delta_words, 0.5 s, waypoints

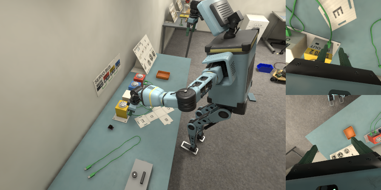R 413 476 1297, 0 100 0, -61 0 -79, 110. L -86 817 679, -25 97 5, -20 0 -98, 36. Base. Camera 914, 0 69 73, 100 0 0

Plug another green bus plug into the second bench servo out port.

R right 0 L left 27 up 23 near 103 ccw 40 B500500500
